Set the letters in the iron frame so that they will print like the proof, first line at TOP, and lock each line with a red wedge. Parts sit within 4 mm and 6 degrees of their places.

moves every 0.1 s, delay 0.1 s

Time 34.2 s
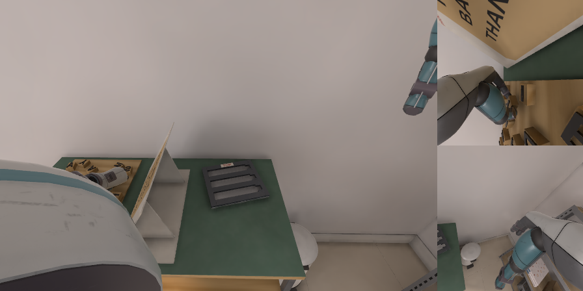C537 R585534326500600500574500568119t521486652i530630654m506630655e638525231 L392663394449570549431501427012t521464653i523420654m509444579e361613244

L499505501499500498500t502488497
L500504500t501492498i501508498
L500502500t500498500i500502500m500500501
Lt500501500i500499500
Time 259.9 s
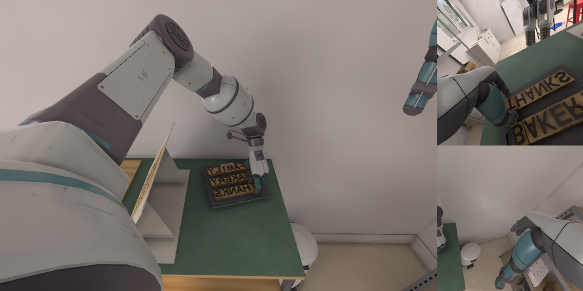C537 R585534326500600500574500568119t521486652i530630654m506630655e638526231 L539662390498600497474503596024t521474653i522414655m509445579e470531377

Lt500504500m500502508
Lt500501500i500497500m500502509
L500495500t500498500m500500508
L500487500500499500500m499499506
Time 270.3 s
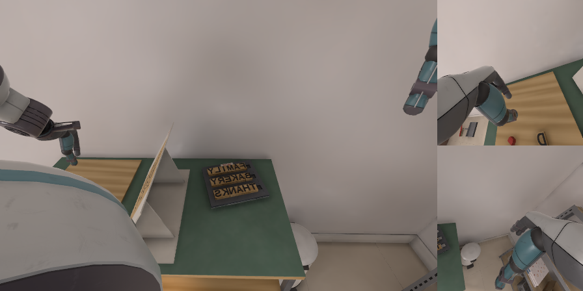C537 R585534326500600500574500568119t521486652i530630654m506630655e638525231 L370623390491600497530500404019t521469653i523415655m509445593e376473301

L474519529501544512500
L475519526503542512500
L477518520504537510500
L479516513504532508500
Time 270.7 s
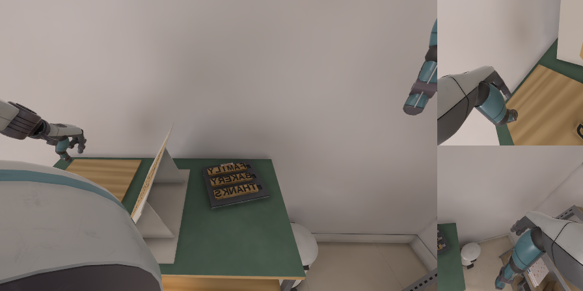C537 R585534326500600500574500568119t521486652i530630654m506630655e638525231 L360630401475597508471501404019t521469653i523415655m509445593e364489300

L481516508504528506500
L482516503505527506500e474546478
L483517492506529506500e477542474
L484517482507531506500e480538471
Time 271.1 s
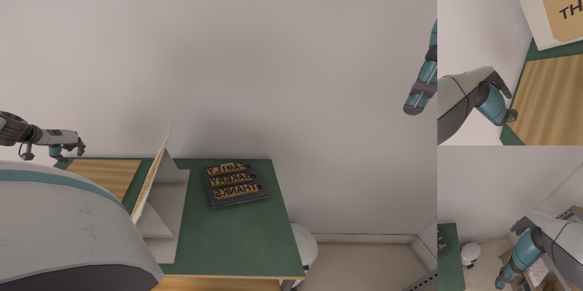C537 R585534326500600500574500568119t521486652i530630654m506630655e638525231 L352637404473593524435501424019t521469653i523415655m509445593e352508291

L485517472508534506500e483535468
L488516463509539505500e485537464
L490514455511543504500e486540461
L492513452512546503500
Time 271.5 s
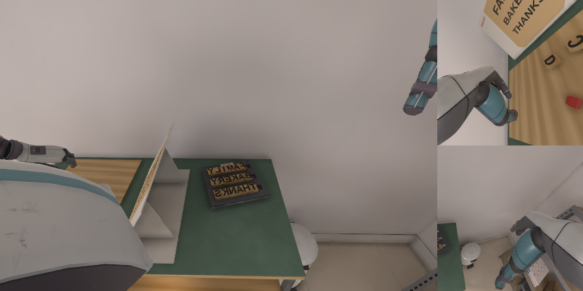C537 R585534326500600500574500568119t521486652i530630654m506630655e638525231 L347643393484587546406502465019t521469653i523415655m509445593e345523278

L492513452513546501500
L491514455512546499500
L492515459510542498500
L493515467508536497500
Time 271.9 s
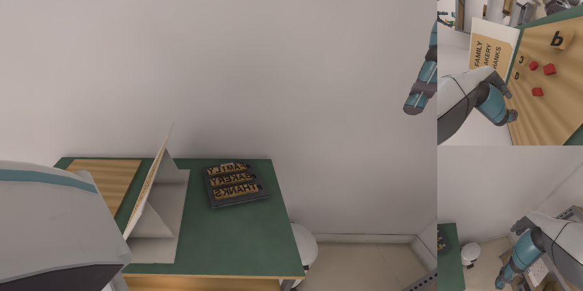C537 R585534326500600500574500568119t521486652i530630654m506630655e638525232 L346648375519576562404502528019t521469653i523415655m509445593e341540267

L495515476505527497500
L497514488502516499500e501518513
L499512496500507500500e501511509
Le501504505
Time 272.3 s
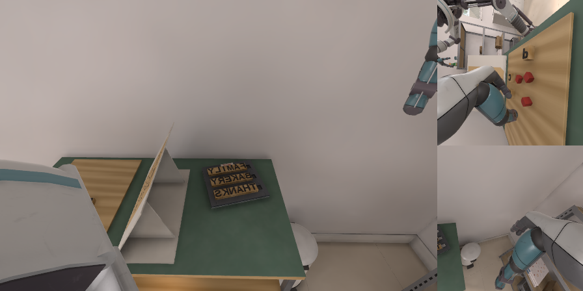C537 R585534326500600500574500568119t521486652i530630654m506630655e638525231 L346654366541571557418502557019t521469653i523415655m509445593e341551270

hold
hold
hold
L497507497
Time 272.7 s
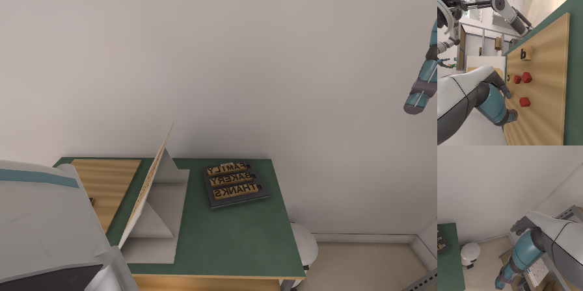C537 R585534326500600500574500567119t521486652i530630654m506630655e638525231 L345655366542571557418502558019t521469653i523415655m509445593e341551272

L495514495499501500500
L496518496
L498517499500501500500t500498500i500502500
L499516500t500495500i500505500
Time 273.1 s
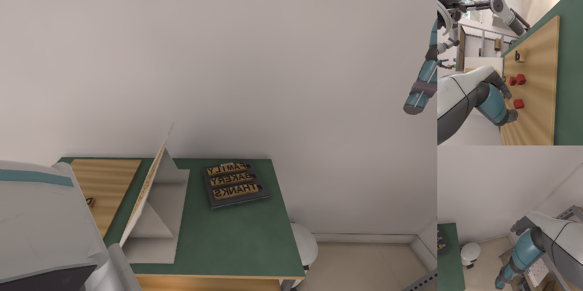C537 R585534326500600500574500568119t521486652i530630654m506630655e638525231 L344660364542571556419503559019t521469653i523415655m509445593e342554273

L500512500
L500507500t500496500i501505500
Lt500496500i501505500
Lt500496500
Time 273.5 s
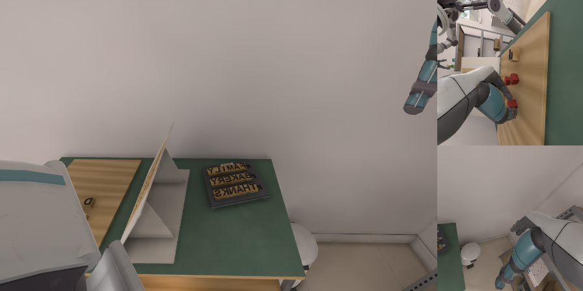C537 R585534326500600500574500568119t521486652i530630654m506630655e638525231 L344664364543571556419502559010t521464653i523421655m509445593e342558274

Lt500501500i500501500
Lt501493498i501508497m500500498
Lt501485496i502516495m500501496
Lt502483495i503516495
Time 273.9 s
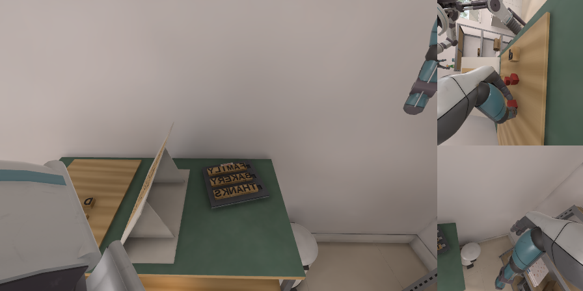C537 R585534326500600500574500568119t521486652i530630654m506630655e638525231 L344664364542571556419502559007t521463653i524424654m509445592e342558274

L500498500t502482495i503516495m500500496
L500494500t502483495m500500496
L500489500t502484495i502515495m500500496
L500483500t502485496i501514496m500500496
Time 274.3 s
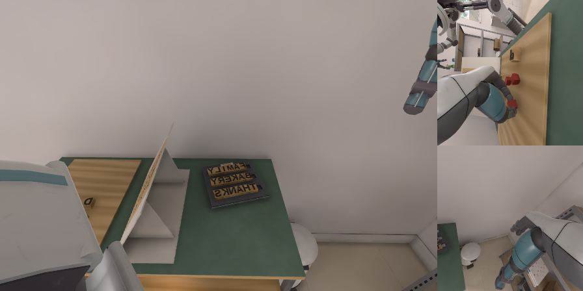C537 R585534326500600500574500568119t521486652i530630654m506630655e638525231 L344663364542571556419502559006t521461653i525425654m509446587e342557274

L501480500497500502500t502486496m500500496
L503479502491500507500i502514496m500500496
L505481506484500511500t502488497i502513496m500500496e504459524
L507486509478500515500t502489497i502511496m500499497e509456539
